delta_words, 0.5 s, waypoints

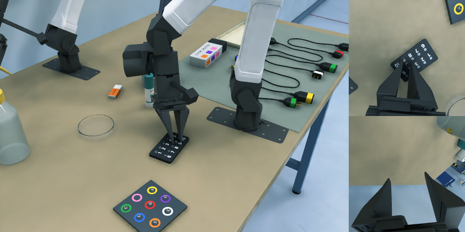R -458 405 764, -30 77 -56, 37 -45 -82, 75. L 5 495 601, 8 94 -34, -97 0 -24, 16. Camera 517, 0 58 81, 100 0 0

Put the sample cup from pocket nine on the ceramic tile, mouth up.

R right 0 L tipaway 0 close 6
